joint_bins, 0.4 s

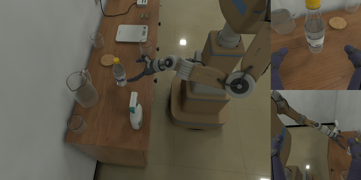R joints 72 57 -43 133 -42 26 -166, 285 -68 560, -4 96 -27, 99 0 -12, 126, tips 0 -74 146, 0 74 147. L joints 13 39 -34 96 -11 -32 139, 521 282 159, 79 -20 -57, -24 -97 0, 115, tips 0 66 146, 0 -65 147. Torso joints 656. Camera 398 828 913, 12 -49 -86, -99 -11 -7

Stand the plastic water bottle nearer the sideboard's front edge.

128 128 128 128 128 128 128 255 128 128 128 128 128 128 134 122 127 116 127 132 125 199 128 122 128 128 137 128 128
